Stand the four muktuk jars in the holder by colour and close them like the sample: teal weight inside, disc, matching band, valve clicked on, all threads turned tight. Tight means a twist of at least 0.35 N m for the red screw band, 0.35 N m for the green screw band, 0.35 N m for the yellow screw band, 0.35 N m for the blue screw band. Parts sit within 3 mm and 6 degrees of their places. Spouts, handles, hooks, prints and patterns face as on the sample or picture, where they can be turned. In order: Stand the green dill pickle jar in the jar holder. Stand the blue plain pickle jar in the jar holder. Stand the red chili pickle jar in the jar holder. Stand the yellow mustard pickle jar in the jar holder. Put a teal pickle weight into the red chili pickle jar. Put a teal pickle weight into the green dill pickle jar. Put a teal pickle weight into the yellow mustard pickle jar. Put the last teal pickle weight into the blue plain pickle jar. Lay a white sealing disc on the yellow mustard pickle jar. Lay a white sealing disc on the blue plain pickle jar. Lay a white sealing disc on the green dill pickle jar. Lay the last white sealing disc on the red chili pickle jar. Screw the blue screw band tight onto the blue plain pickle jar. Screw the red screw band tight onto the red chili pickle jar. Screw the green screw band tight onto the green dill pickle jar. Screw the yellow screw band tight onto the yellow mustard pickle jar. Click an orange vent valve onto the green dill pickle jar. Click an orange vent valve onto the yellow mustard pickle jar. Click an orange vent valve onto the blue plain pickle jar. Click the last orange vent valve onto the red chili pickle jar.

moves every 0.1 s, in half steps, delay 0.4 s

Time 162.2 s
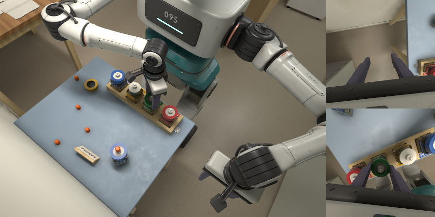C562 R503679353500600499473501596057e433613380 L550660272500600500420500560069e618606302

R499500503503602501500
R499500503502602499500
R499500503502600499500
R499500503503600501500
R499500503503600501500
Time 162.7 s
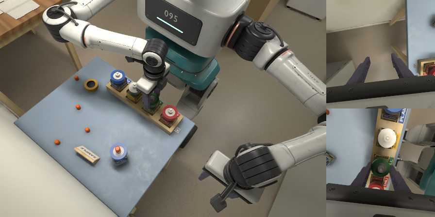C562 R503679353500600499564500577057e433615380 L550660272500600500420500560069e618605302

R499500503502600499500
R499500503502602499500
R501500502503602501500
R501500502501596502500
R501500502500574500500
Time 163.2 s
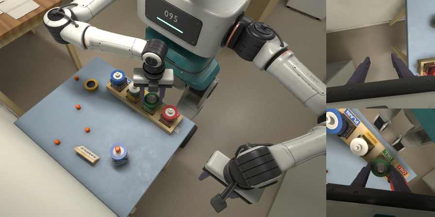C562 R503679353500600500600500492057e433617380 L550660272500600500420500560069e618605302

R501500502500552500500
R501500502502534499500
R501500502502522499500
R501500502502518499500
R501500502500518500500
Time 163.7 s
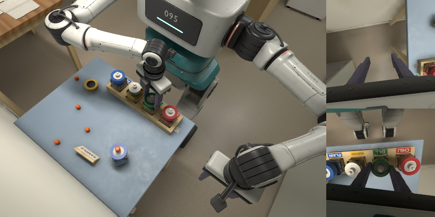C562 R503679353500600499562500421057e433619380 L550660272500600500420500560069e618605302

R501500502502520499500
R499500503502520499500
R501500504502520499500
R500500500500498500500
hold
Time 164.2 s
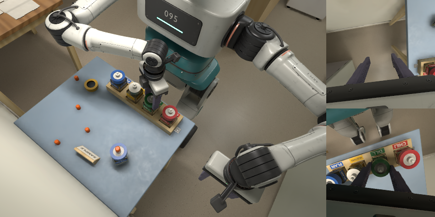C562 R503679353500600499544499410057e433619380 L550660272500600500420500560069e618605302

hold
hold
hold
R500500500500500500511
hold
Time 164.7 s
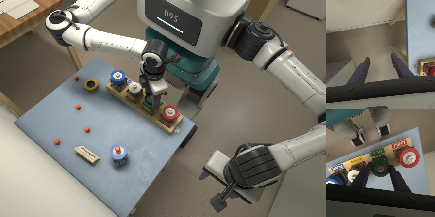C562 R503679353500600500541500409057e434619380 L550660272500600500420500560069e618605302

hold
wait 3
R500500500500454500500
R500500500500406500500
R500500500500392500500
R500500500500392500500
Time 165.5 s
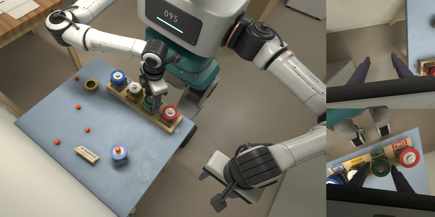C562 R503679353500600500541500409068e434619380 L550659273500600500420500560069e618605302

R500500500500390500500
R500500500500390500500
R500500500500392500500
R500500500500392500500
R500500500500392500500
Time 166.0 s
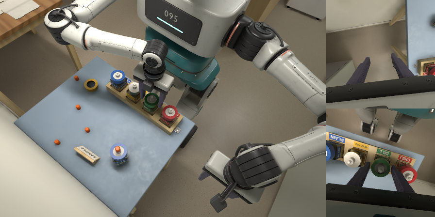C562 R503679353500600500593500462068e433617380 L550660272500600500420500560069e618605302

R500496500500398500500
R497474502500436500500
R489452505500476500508
R467440512500486500500
R443442523502480499500
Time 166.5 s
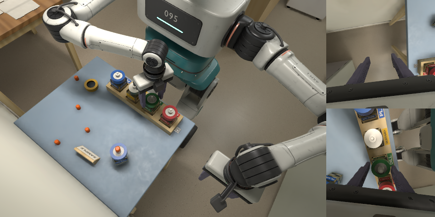C562 R503679353500600500580500560068e433615380 L550660272500600500420500560069e618605302

R424464533502476499500
R413490538500476500500
R408504539501476502500
R408508539501476502500
R408508539501476502500
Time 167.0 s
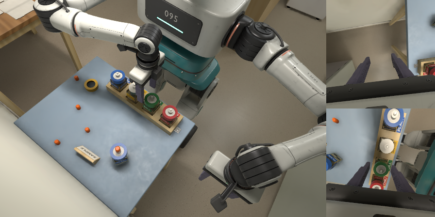C562 R496667356500600500552500585068e427609385 L550660272500600500420500560069e618605302

R408508539501476502500
R408508539503476501500
R408508539502476499500
R408512539500476500500
R410518538501474502500
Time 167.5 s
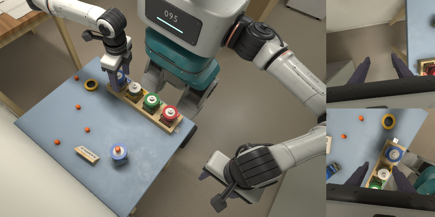C562 R471667367500600499531501595076e410611409 L550660272500600500420499560069e618605302

R421538533501474502500
R436562526501476502500
R461580516501476502500
R481586508499474503500
R495572503499474503500
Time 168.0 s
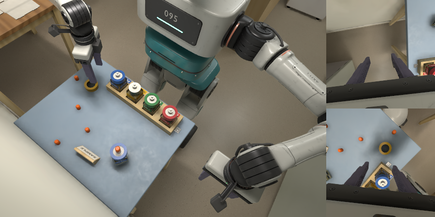C562 R446670378501600500508500600076e403613439 L550659273500600500420500560069e618605302

R500550500500478500500
R500526500500488500500
R500508500
hold
hold
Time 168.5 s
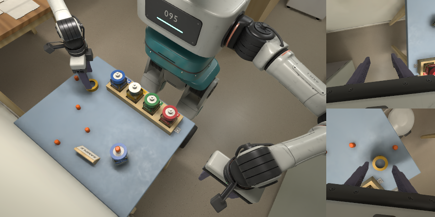C562 R436690382500600501484499599076e405620450 L550660272500600500420500560069e618605302

hold
R500500500
R500508500e499494498
R500524500
R502532499
R500532500500498500500
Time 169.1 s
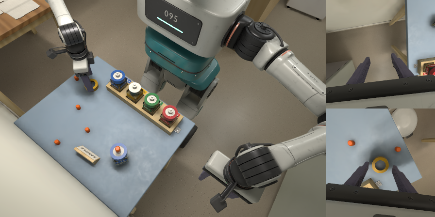C562 R436693382500600501479499598076e405621449 L550660272500600500420500560069e618605302

R500522500
hold
hold
R500500500500500500473
hold
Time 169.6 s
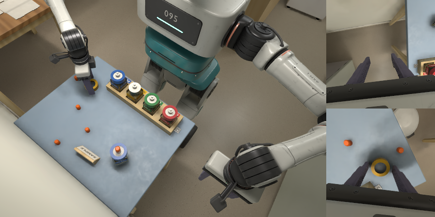C562 R436700382500600501478499598076e405622449 L550660272500600500420500560069e618605302

hold
hold
hold
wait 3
R500476500
R502448499500500500490
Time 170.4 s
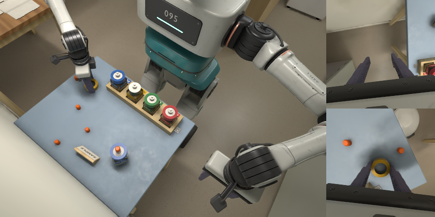C562 R436700382500600501478499598057e405623449 L550660272500600500420500560069e618605302

R504426499
R511414498500496500500
R526412492500484500500
R543420486500474500500
R563434480502470499500
R576448477502470499500
